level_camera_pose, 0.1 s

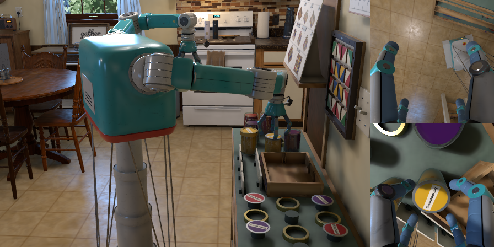R 334 566 1527, -1 100 1, -8 1 -100, 76, tips 0 -45 123, 44 0 123, 0 44 124, -45 0 123. L 7 379 1892, 0 100 0, 81 0 -58, 126, tips 0 73 123, 73 0 123, 0 -73 123, -73 0 123. Base. Camera 687, -1 32 95, 100 2 0
R584641632499600501492501400076t500500500i500500500m500500500r500500500 L502595723500600500581500442126t500500500i500500500m500500500r500500500 B500500500

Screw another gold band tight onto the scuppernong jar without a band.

R582637625499600500497500400087t500494500i507500500m500506500r494500500
